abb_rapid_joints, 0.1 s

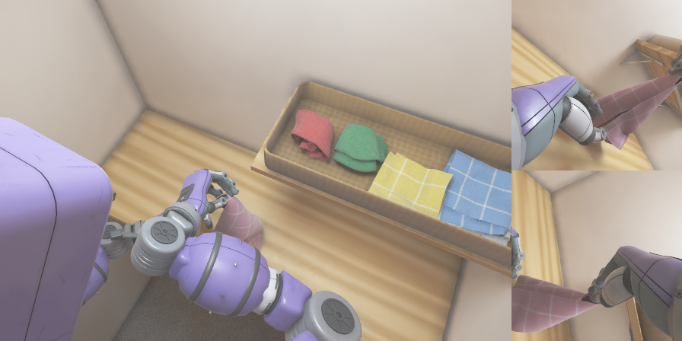R joints 68 15 -74 124 -1 -106 27, 438 23 1052, 48 -40 -78, 78 61 17, 0, tips 13 40 124, 21 49 125, 3 49 127, -13 47 121. L joints 5 18 -6 87 116 -45 -19, 401 85 880, 8 -99 -9, -100 -8 0, 23, tips 15 -28 124, 21 -66 125, 4 -66 126, -13 -67 122. Torso joints 505. Base. Camera 183 -213 1748, 42 26 -87, 44 -90 -5
T_ROB_R: MoveAbsJ [67.5,14.7,-73.8,124.1,-1.4,-105.7,27.3], vmax, fine, tool0;
T_ROB_R: g_MoveTo 0.0;
T_ROB_R: Set_thumb [12.9,40.1,124.4];
T_ROB_R: Set_index [20.7,49.2,125.3];
T_ROB_R: Set_middle [3.0,48.7,126.5];
T_ROB_R: Set_ring [-12.9,47.5,121.1];
T_ROB_L: MoveAbsJ [5.4,17.6,-5.5,87.2,115.8,-44.5,-19.2], vmax, fine, tool0;
T_ROB_L: g_MoveTo 22.8;
T_ROB_L: Set_thumb [15.0,-27.9,124.4];
T_ROB_L: Set_index [21.0,-65.8,125.5];
T_ROB_L: Set_middle [3.9,-65.6,125.7];
T_ROB_L: Set_ring [-12.9,-66.8,121.8];
Set_torso [505.1];
Set_base [0.0,0.0,0.0];

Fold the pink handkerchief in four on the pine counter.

T_ROB_R: MoveAbsJ [67.5,14.7,-73.8,124.2,-1.4,-105.7,27.3], vmax, fine, tool0;
T_ROB_R: Set_thumb [16.6,59.2,117.1];
T_ROB_R: Set_index [19.6,37.9,120.5];
T_ROB_R: Set_middle [4.4,41.3,122.7];
T_ROB_R: Set_ring [-12.9,47.4,121.1];
T_ROB_L: MoveAbsJ [5.6,16.9,-6.4,87.5,114.9,-43.5,-18.9], vmax, fine, tool0;
T_ROB_L: g_MoveTo 23.4;
T_ROB_L: Set_thumb [14.6,-27.4,124.4];
T_ROB_L: Set_index [21.0,-66.0,125.5];
T_ROB_L: Set_middle [3.9,-65.8,125.8];
T_ROB_L: Set_ring [-12.9,-67.5,121.8];
Set_base [-0.2,0.0,0.0];
